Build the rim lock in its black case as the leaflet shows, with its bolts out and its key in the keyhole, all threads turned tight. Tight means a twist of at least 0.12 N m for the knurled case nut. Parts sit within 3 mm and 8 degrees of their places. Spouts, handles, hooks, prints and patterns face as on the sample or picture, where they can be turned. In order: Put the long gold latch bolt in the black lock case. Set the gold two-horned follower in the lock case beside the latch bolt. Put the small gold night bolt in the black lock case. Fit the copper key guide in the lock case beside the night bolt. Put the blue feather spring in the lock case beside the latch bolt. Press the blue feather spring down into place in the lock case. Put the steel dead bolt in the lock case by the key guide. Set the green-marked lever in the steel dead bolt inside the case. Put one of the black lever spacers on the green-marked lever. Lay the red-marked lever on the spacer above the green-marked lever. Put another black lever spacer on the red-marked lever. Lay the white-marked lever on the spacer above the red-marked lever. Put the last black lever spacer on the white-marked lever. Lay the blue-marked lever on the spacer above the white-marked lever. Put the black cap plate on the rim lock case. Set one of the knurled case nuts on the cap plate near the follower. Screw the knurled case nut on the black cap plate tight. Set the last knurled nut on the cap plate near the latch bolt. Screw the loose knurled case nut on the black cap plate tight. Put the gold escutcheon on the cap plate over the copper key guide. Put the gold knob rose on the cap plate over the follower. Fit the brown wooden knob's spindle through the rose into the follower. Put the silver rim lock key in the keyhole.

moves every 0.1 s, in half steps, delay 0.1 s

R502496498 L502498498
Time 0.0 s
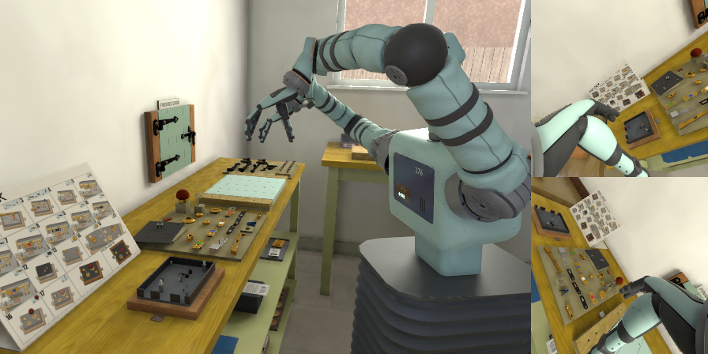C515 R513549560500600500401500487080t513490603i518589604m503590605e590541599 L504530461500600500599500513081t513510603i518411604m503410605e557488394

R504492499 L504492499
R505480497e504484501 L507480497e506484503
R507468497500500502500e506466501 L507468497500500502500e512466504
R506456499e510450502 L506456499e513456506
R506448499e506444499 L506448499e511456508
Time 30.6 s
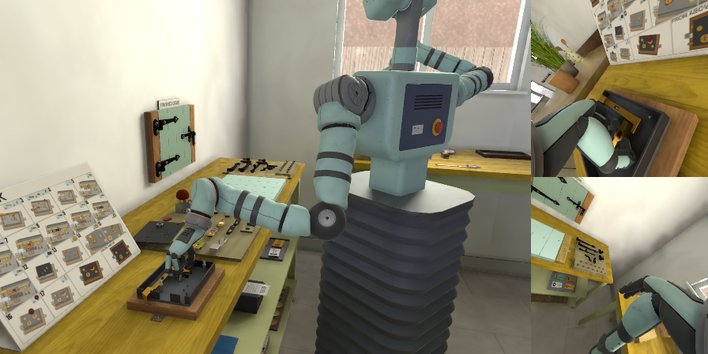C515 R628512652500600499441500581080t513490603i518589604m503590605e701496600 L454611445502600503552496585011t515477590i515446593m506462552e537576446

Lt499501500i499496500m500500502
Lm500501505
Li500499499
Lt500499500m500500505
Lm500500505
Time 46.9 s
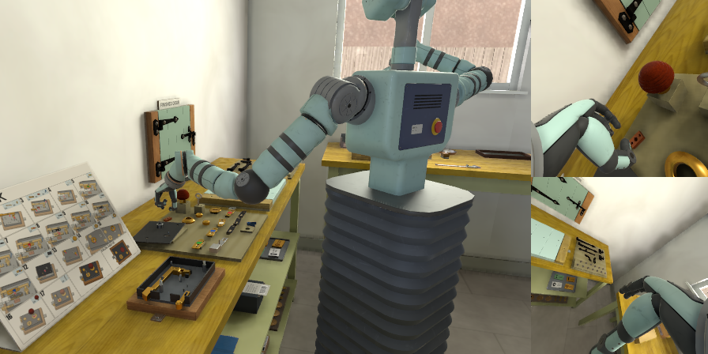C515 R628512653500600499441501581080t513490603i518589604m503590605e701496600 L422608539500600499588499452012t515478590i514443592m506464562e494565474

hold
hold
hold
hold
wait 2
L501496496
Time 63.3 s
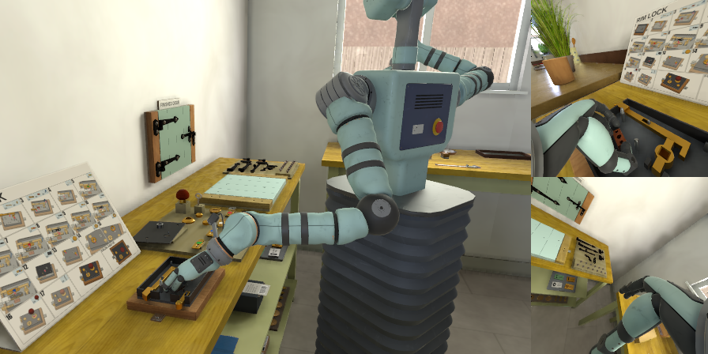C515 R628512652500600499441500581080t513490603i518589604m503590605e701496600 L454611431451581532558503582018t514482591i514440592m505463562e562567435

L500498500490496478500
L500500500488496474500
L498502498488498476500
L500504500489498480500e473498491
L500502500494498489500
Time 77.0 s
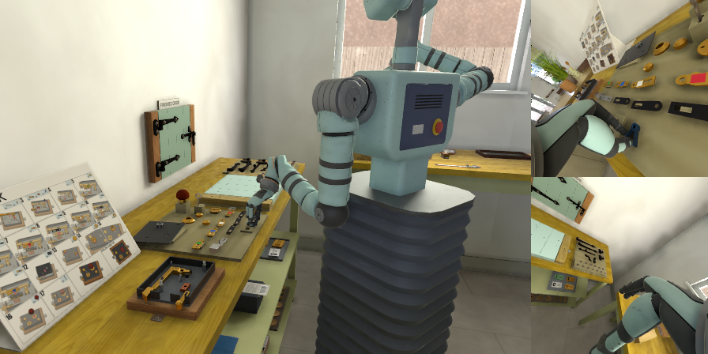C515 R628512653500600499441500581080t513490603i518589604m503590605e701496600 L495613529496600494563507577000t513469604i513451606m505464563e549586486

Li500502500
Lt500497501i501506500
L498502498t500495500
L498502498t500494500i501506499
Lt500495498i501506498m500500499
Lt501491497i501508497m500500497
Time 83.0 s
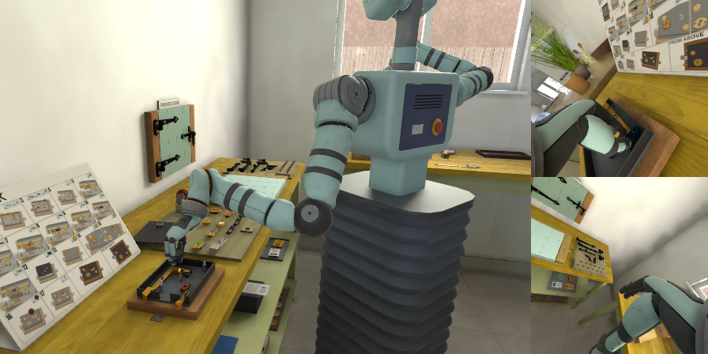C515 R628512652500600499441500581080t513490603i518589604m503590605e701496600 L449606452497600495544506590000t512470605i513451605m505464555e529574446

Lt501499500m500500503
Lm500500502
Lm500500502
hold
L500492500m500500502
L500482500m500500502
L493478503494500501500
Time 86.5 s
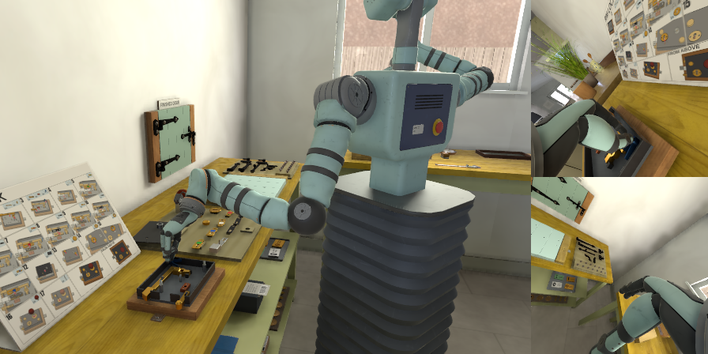C515 R629512653500600499441500581080t513490603i518589604m503590605e701496600 L446604453492598484543518588000t517467604i514452605m505464562e526574447

L500522500t494516502
L500524498
L499524496t494518503
Lt493519503
Lt493520503
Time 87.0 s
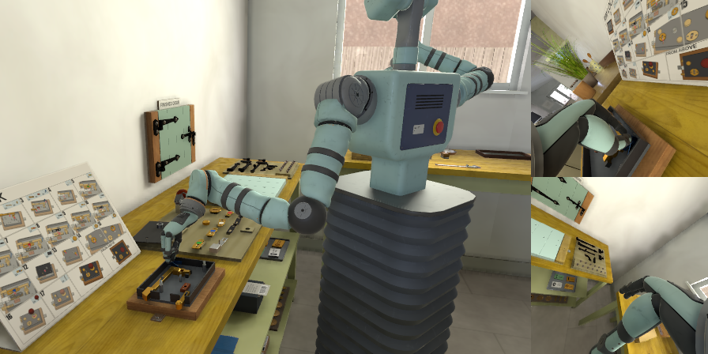C515 R629512653500600499441500581080t513490603i518589604m503590605e701496600 L446605453492598484543518588000t515466603i514452605m505464562e526574447

hold
Lt493521503
L501528496t493522503
L503532496
Lt493523503
L501532494t492524503
Lt492525503
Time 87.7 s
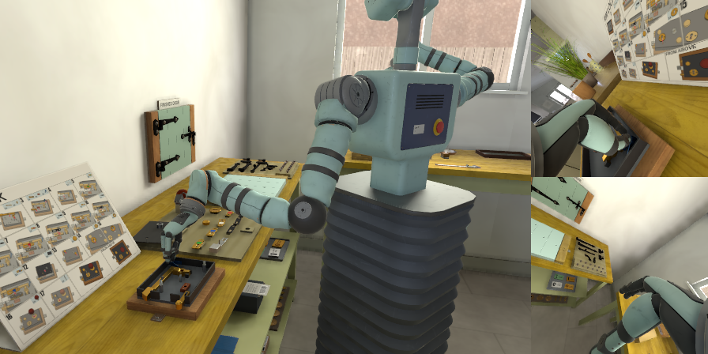C515 R629512653500600499441500581080t513490603i518589604m503590605e701496600 L446605454491598484543518588000t514465603i514452605m505464562e525574447

Lt492526503
hold
L501526494t492527503
L501518494
L501508496t492527503
L502496500t492526502e502500498
L508488503t492524502
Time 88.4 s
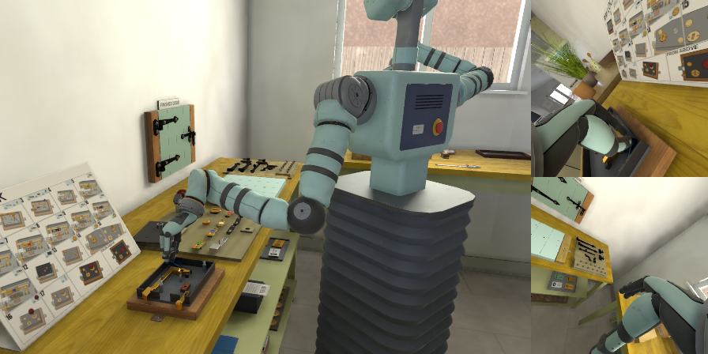C515 R628512652500600499441500581080t513490603i518589604m503590605e701496600 L445605453492598484543518589000t513469604i514452605m505464562e525574448

L512484504
L512486502t500507501
Lt502502500
Lt505488499
Lt506484498
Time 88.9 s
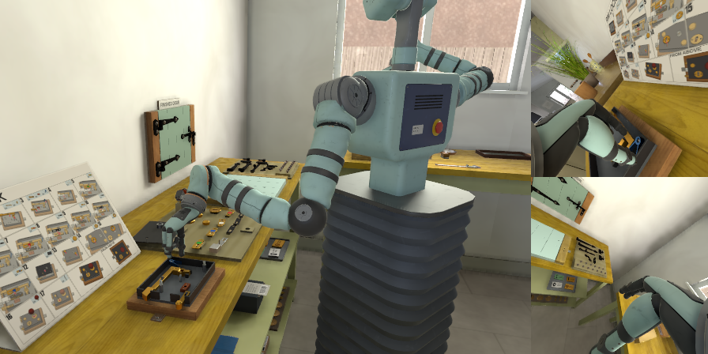C515 R628512652500600499441500581080t513490603i518589604m503590605e701496600 L447602453493598484543517588018t506488607i514452605m505464562e527575448

Lt505486498
hold
hold
L492504497t500498500
L487512492
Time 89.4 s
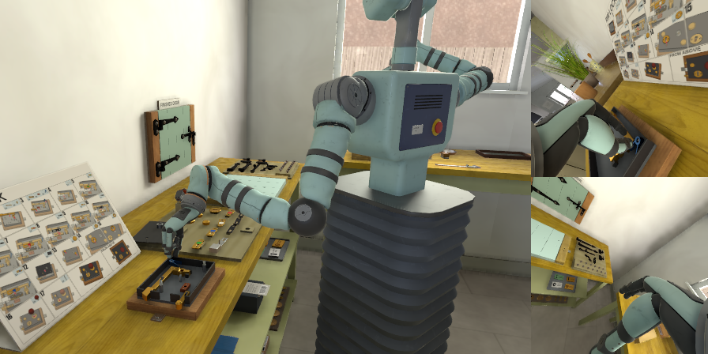C515 R628512652500600499441500581080t513490603i518589604m503590605e701496600 L447602453493598484543517588001t513471605i514452605m505464562e527574448

L491512494
L496510497
L498508500
L500510498
L501514496t501501500
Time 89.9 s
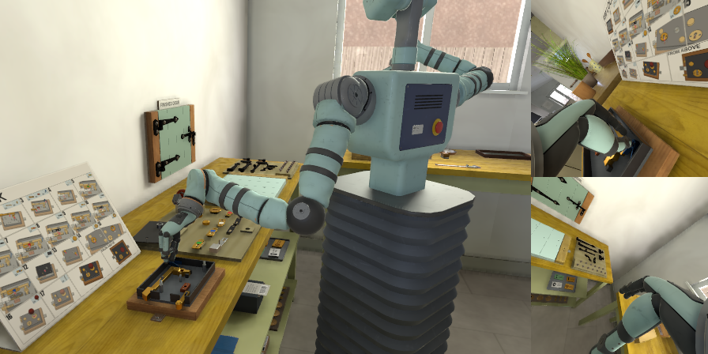C515 R628512653500600499441500581080t513490603i518589604m503590605e701496600 L445605452493598484543517588000t512469604i514452605m505464562e525574447

L499516496
L499518496
L497520495t500504501
L497520493
Lt500506502
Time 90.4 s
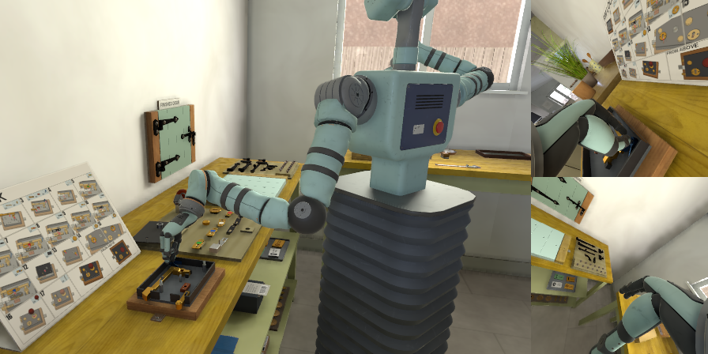C515 R629512653500600499441500581080t513490603i518589604m503590605e701496600 L446605453492598484543518588000t513466603i514452605m505464562e525574447

Lt500507502
hold
Lt500508503
L497522493t500508503
L499524496t500509503
L499528496
Lt500511503
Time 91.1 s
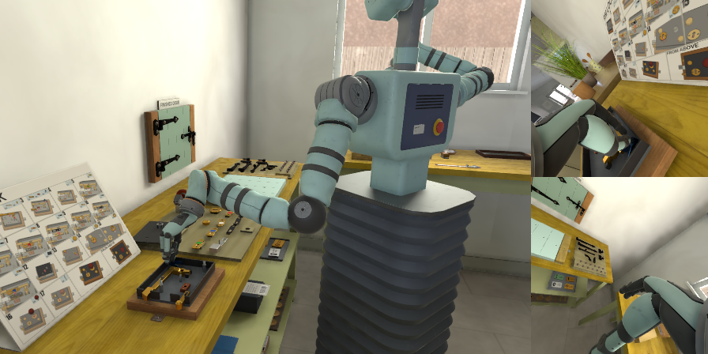C515 R629512653500600499441500581080t513490603i518589604m503590605e701496600 L446605453492598484543518588000t513466603i514452605m505464562e525574447

L497528493t500512503
Lt500513504
Lt499514504
Lt499516504
hold
L497522491t499517503
L495514491t499518503e503496492
L497504493t499518503
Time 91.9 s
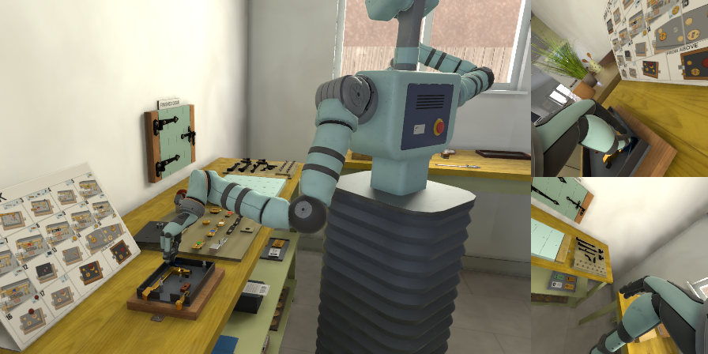C515 R629512653500600499441500581080t513490603i518589604m503590605e701495600 L446605453492598484543518588000t514466604i514452605m505464562e525574447

L498498498t499517503
L502494500
L504494503t499512502
L504496503t498508501
L504498503t498506500
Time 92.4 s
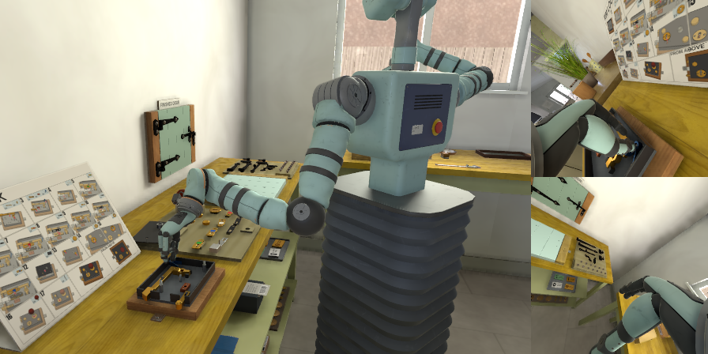C515 R628512652500600500441500581080t513490603i518589604m503590605e701496600 L445604451493599484543517589006t514476606i514452605m505464562e526573447

L502504500t500497499
L500508500t501491498
L500508500t501490498
L500510498t501489498
L499514496t502488498
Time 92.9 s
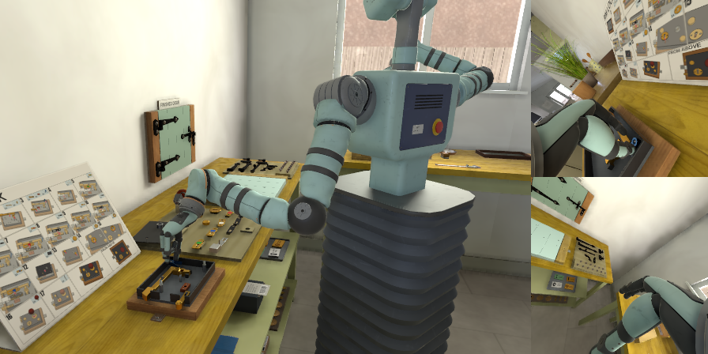C515 R628512653500600499441500581080t513490603i518589604m503590605e701496600 L446605452493599484543517588008t511478606i514452605m505464562e526574447

L497518493t502488497
L497520491t502487497
L495522491
Lt503488497
L496520487t504487497
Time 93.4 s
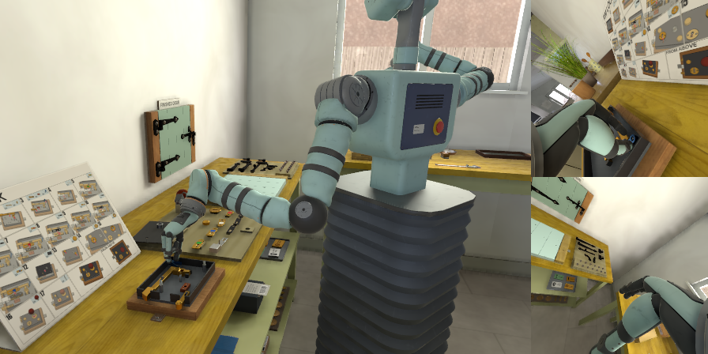C515 R629512653500600499441500581080t513490603i518589604m503590605e701496600 L446605453493599485543517588003t511473605i514452605m505464562e526574447

hold
Lt505487497
Lt505486496
Lt505485496e515516521
Le526534553
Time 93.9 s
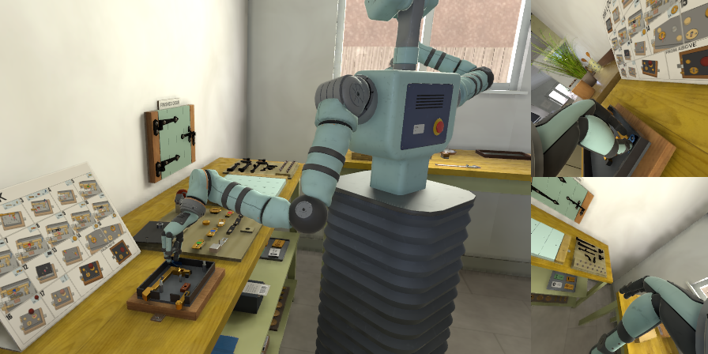C515 R629512653500600499441500581080t513490603i518589604m503590605e701495600 L446605453493599485544516588003t511473605i514452605m505464562e526574447

Lt506484496e529538570
Le526532573
L494512487t506483495e518522560
L494496487
L494482489498508502500t506483494
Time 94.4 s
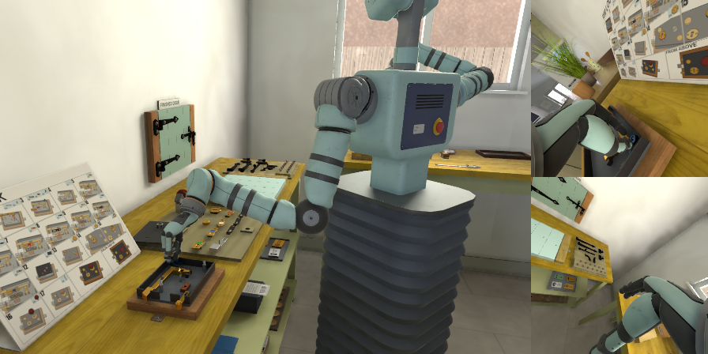C515 R629512653500600499441501581080t513490603i518589604m503590605e701495600 L446605453493599486544516589000t513469605i514452605m505464562e530582465

L494470499500524502500t501498499
L499470506500540498500t497508502
L501482508503554496500t496510503
L501492508505562497500e528466405
L499498506505564497500e525456401
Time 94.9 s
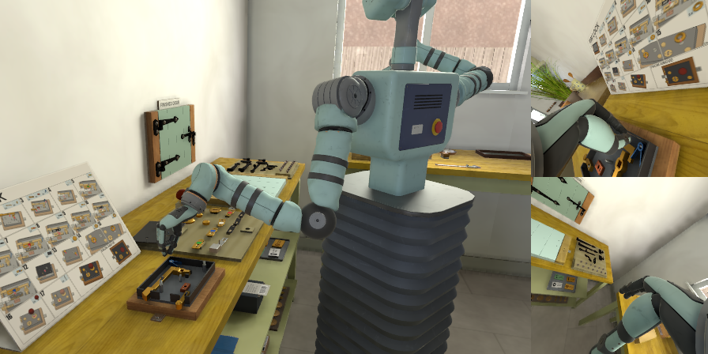C515 R628512652500600499441500581080t513490603i518589604m503590605e701496600 L445600453490599489571514569000t514466604i514451605m505464562e534580456

L495500503505564495500
L493500503505564495500t500501500
L493500503505564495500
L493500503503564492500
L495498505501562494500
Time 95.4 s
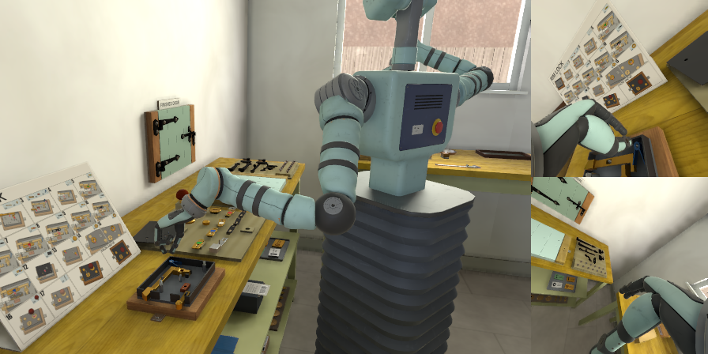C515 R628512652500600500441500581080t513490603i518589604m503590605e701496600 L444601455492600498598509516000t513469604i514452605m505464562e538566432

L495496505501564494500
L493498505501564494500
L493498505501562494500
L493498507499560494500e461446479
L493498507499558494500e463468494
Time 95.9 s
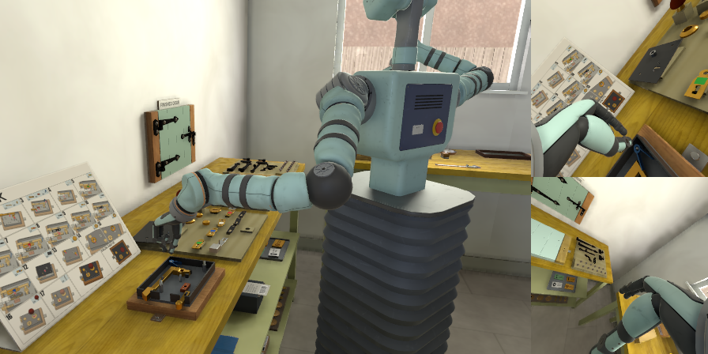C515 R628512652500600499441500581080t513490603i518589604m503590605e701496600 L443601457497600500593503463000t513469604i514452605m505464562e531547417

L493498507501548496500
L495498507500532498500
L497496506498518500500
hold
hold
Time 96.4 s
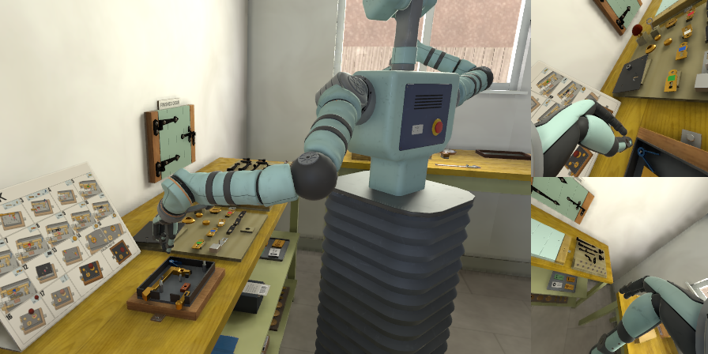C515 R628512652500600499441500581080t513490603i518589604m503590605e701496600 L442601458500600499572500431000t513469604i514452605m505464562e524542417

hold
hold
hold
L500498502
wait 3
Lt500501501i500498501
Lt500510502i499488502
Lt499524502i498474502
Lt500535500i499465499
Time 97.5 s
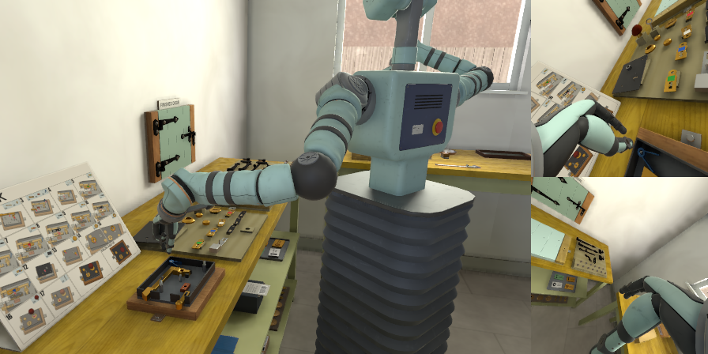C515 R628512652500600499441500581080t513490603i518589604m503590605e701496600 L442601458500600499573500431007t513474606i513446607m505464562e524542417

Lt500533497i500470496
hold
hold
hold
hold
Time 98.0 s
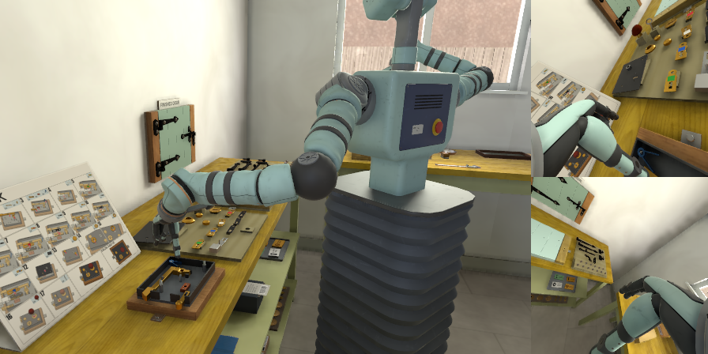C515 R628512652500600499441500581080t513490603i518589604m503590605e701496600 L442601458500600499573500431058t512510603i513414605m505464562e524542417

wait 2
L500498500502500498500t500492501i500505501
L500500500t500489498i500510494
L500504500t500485492i500511491
L500506500t500487488i500508489
L500508500t500490488i500508489
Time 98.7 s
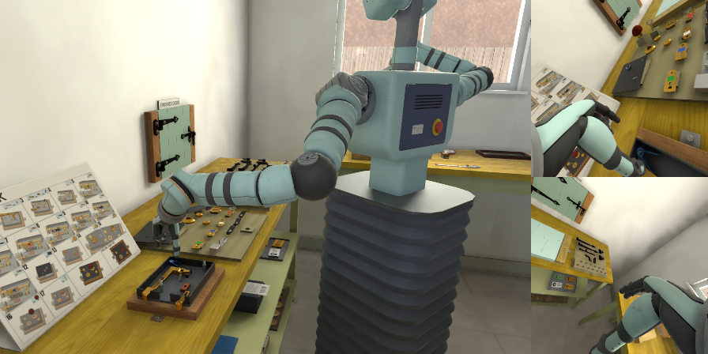C515 R628512652500600499441500581080t513490603i518589604m503590605e701496600 L442601458500600500573500431046t513502604i512423605m505464562e524542417

L500508500t500497499i500503499
L500506500t500490500i501512497m500500498
L500506500t500498498i500501498m500499500
L500508502t500494498i501504499m500500499
L500508502t500502497i500497498m500500501
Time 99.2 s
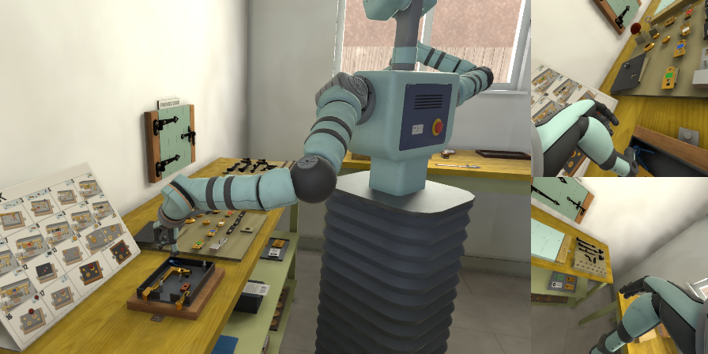C515 R628512652500600499441500581080t513490603i518589604m503590605e701496600 L442604458500600500573500431024t513486594i513436593m505464561e524544418

L500508500t500502498
L500508500
L500506500t500501499
L500506500
L500506500
